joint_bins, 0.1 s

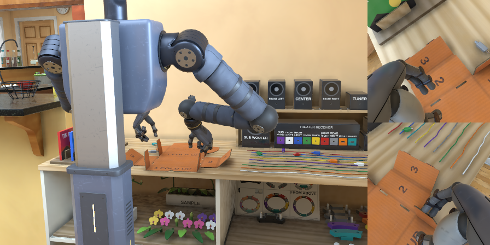R joints 25 44 -63 126 7 -91 152, 438 -157 102, 42 46 -78, 34 -88 -33, 33, tips 15 23 124, 24 71 125, 7 71 125, -10 40 66, -21 39 59. L joints 52 22 -66 94 41 -103 151, 534 77 121, 16 -44 -88, -6 -90 43, 34, tips 15 -22 124, 24 -71 125, 6 -71 125, -10 -40 66, -22 -39 59. Torso joints 732. Base. Camera -1089 -504 479, 95 25 -17, 25 -97 -3

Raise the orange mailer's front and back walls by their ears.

112 125 134 127 101 133 135 87 128 128 128 128 128 128 128 128 128 128 128 128 128 128 128 134 122 127 108 126 136 120 90 128 128 128 128 128 128 128 128 128 128 128 128 128 128 128 128 128 128 128
